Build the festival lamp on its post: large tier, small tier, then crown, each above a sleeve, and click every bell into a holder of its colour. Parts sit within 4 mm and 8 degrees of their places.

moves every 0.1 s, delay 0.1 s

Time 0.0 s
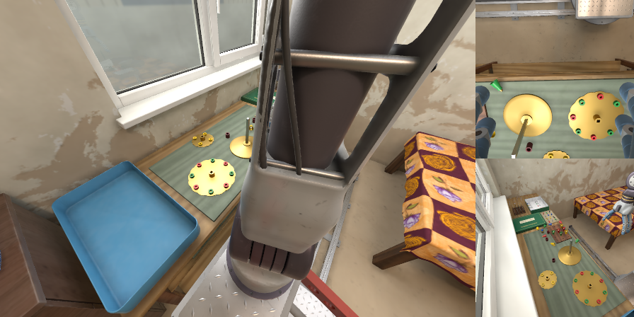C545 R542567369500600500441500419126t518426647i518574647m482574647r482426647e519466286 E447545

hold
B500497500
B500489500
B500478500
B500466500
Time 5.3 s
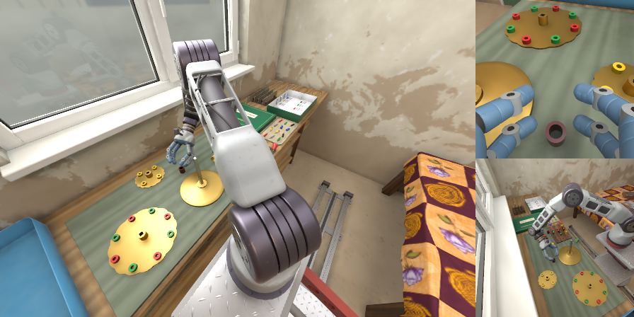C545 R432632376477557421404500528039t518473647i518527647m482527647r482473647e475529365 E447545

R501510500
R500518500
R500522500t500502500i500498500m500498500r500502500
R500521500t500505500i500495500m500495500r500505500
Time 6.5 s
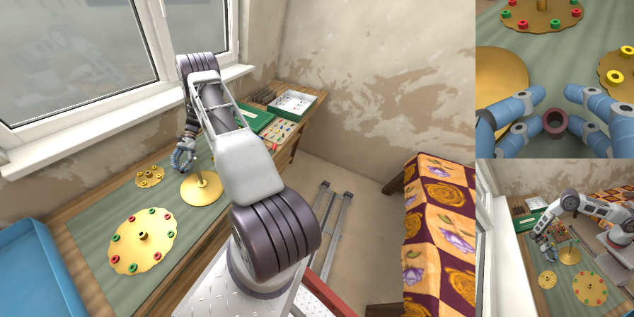C545 R432642376477557421404500528014t518485646i518515647m482519648r482481648e473536368 E447545

Rt500505500i500494500
Rt500505500i500494500
Rt500505500i500494500
Rt500505500i500494500
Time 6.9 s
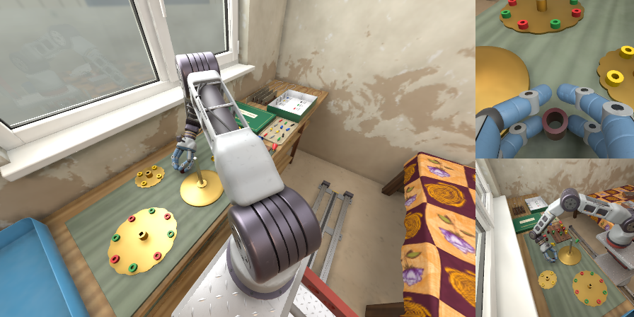C545 R432642376477557421404500528001t518491647i518509647m482520647r482480647e473536368 E447545

Rt500503500i500498499
Rt500509495i500485492m500484494r500516494
Rt500522486i500467477m500465482r500535482
Rt500526482i500462471m500459476r500541476
Rt500518488i500471481m500468484r500532484
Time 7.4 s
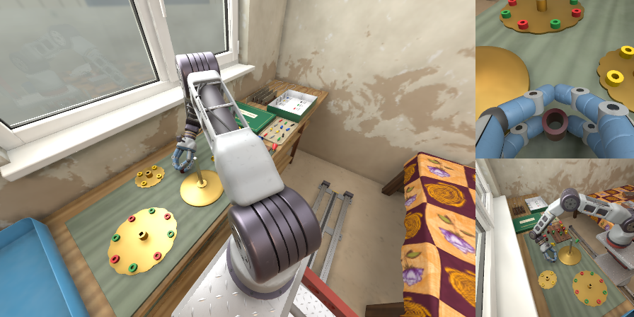C545 R432642376477557421404500528000t518495645i518505645m482517646r482483646e473536368 E447545

Rt500511493i500480488m500477490r500522490
Rt500504497i500490494m500487495r500513495
Rt500497500i500500499m500497499r500503499
Ri500501500
R500498500t500498500m500496499r500504499
R501491501
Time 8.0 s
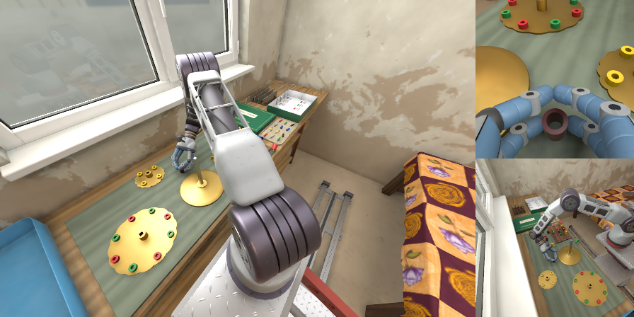C545 R432642376477557421404500528000t518492645i518506645m482519646r482481646e473536368 E447545

R502480500t500516491i500478486m500472487r500527487
R506465496t500530480i500461468m500455471r500545471
R509453491t500534473i500456457m500448459r500552459
R513444487t500527480i500463468m500454469r500545469
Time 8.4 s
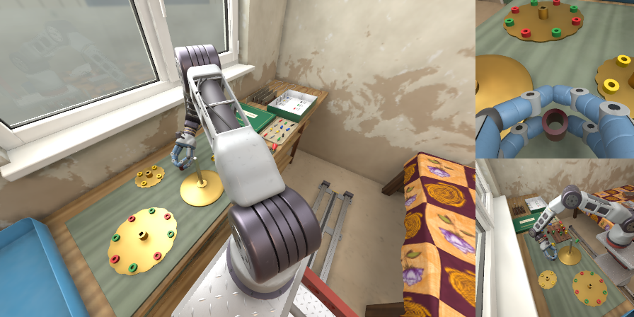C545 R433634376477557421404500528000t518494644i518504643m482517646r482483645e475530366 E447545

R515442484t500521486i500470477m500461477r500538478
R518441482t500514491i500477485m500469484r500531485
R520442480t500508495i500485491m500477490r500522491
R524445476500499500500t500501498i500495497m500486495r500513495
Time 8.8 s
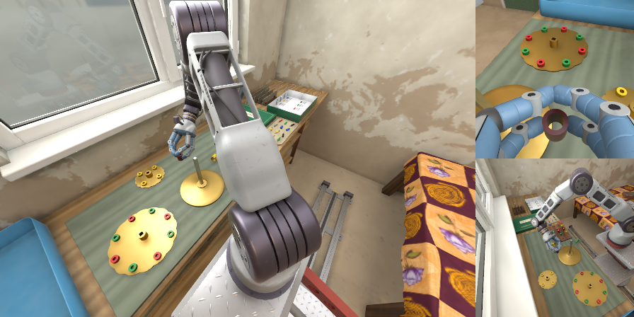C545 R440608369477558422404499528000t518494643i518504643m482517646r482483646e483505353 E447545

R527450473t500495501i500506502m500497499r500503499
R529458470t500495501
R529467470
R523478476t500507497i500490495m500483494r500517494
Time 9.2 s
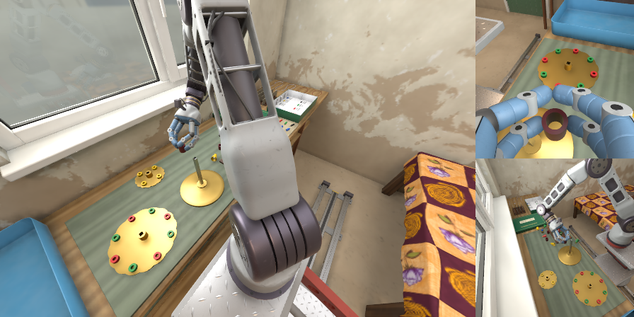C545 R451589357477558422404499528003t518489644i518508644m482519646r482481646e493488339 E447545

R516488484t500524486i500468478m500463479r500537479
R508496492t500535475i500455459m500449461r500551461
Rt500529479i500462466m500451464r500549464
Rt500523485i500468475m500458473r500542473
